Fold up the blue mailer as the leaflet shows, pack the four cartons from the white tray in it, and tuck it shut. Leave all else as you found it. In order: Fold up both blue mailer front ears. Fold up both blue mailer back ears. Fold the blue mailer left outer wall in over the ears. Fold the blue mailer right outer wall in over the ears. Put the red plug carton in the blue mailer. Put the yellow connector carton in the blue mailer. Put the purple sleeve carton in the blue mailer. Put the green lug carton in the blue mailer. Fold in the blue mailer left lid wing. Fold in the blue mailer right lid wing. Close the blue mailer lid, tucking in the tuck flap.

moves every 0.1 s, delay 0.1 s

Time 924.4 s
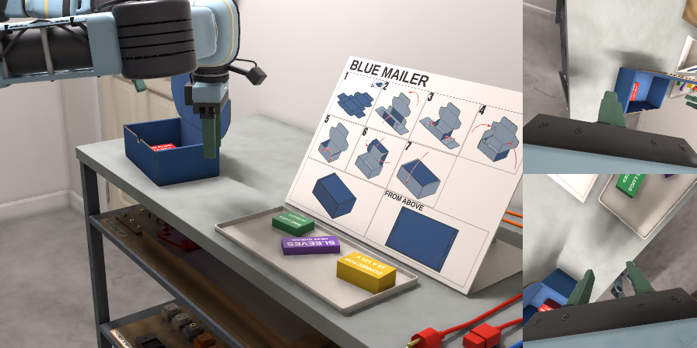C519 R486586531500600500486500401057e469524456 L430581642538585464540450423000e332534670

R550503455500518500500e491502473
R549502455500517500500e493503480
R548503454499517499500
R546504453499517499500
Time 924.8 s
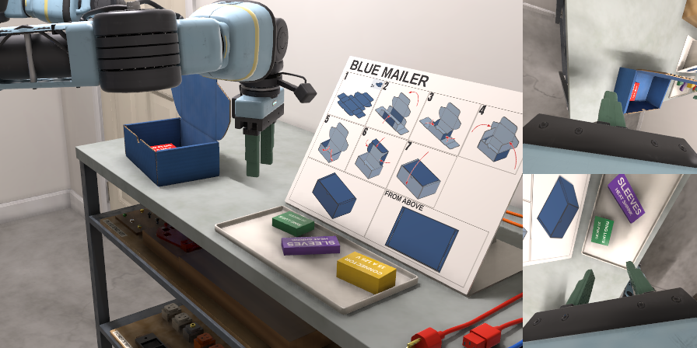C519 R507587511500600500461500408057e466526446 L430581642538585464540450423000e332534670

R543505450500515499500
R541507448500513499500
R539507446500512500500e497503494
R538507446500512500500
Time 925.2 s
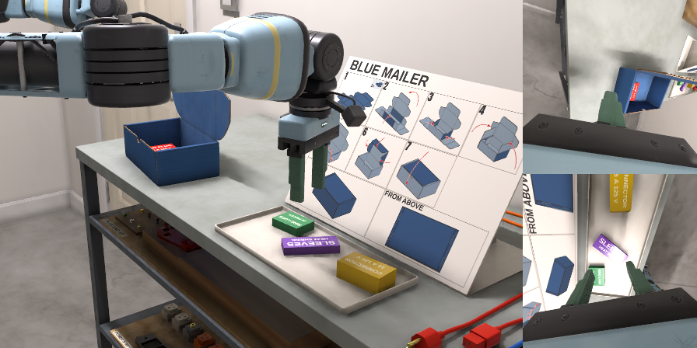C519 R525590489500600501442500418057e464528442 L430581642538585464540450423000e332534670

R539507446499512499500
R536508449499511499500
R526505464499508499500
R515502480499505499500
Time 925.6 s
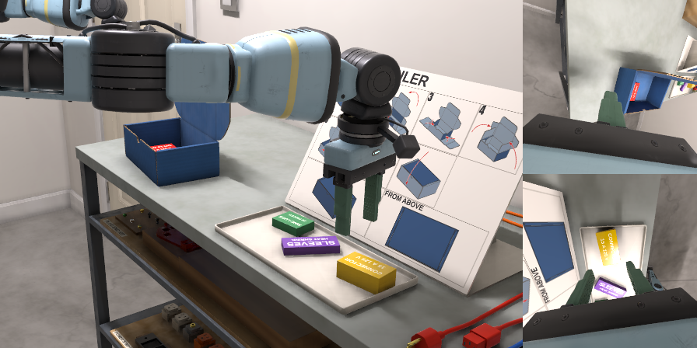C519 R540592468500600500430500429057e466531446 L430581642538585464540450423000e332534670

R507500493
hold
hold
hold
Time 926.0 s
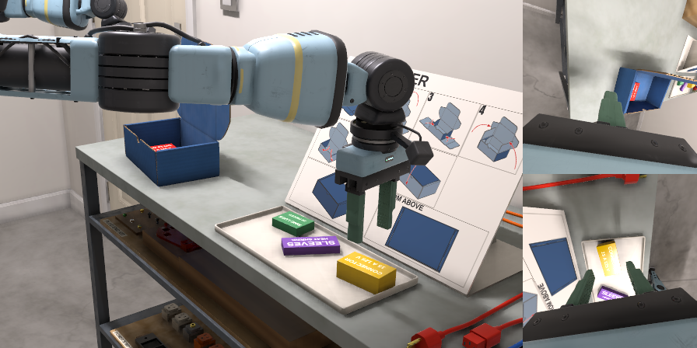C519 R541592466501600500429500430057e466531447 L430581642538585464540450423000e332534670

R500514500
R500528500
R500534501
R501531501
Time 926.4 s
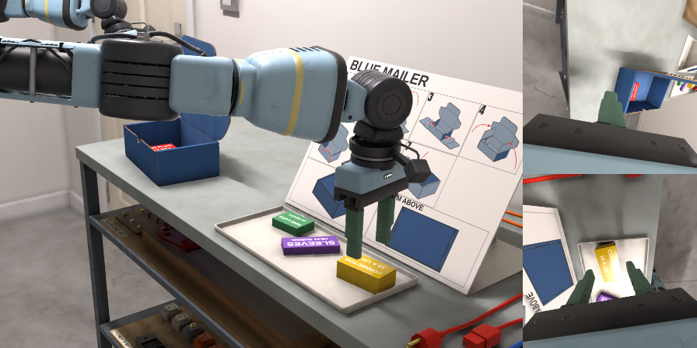C519 R541602466501600499429500430057e467536448 L430581642538585464540450423000e332534670

R500522500
R500511500
R500504500
hold
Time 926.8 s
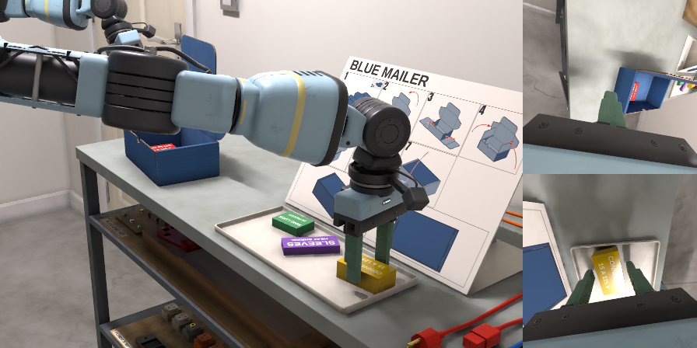C519 R542608466501600499429500430057e467538450 L430581642538585464540450423000e332534670

hold
R500500500500500500477
hold
hold
